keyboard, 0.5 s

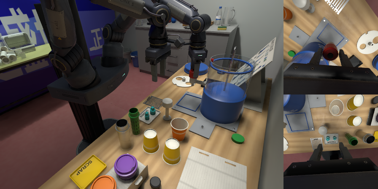R 50 290 573, 0 100 0, -60 0 -80, 50. L 236 350 702, 0 100 0, 3 0 100, 51. Base. Camera 543, -4 55 83, 100 7 0

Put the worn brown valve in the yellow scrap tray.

L> f1 e58
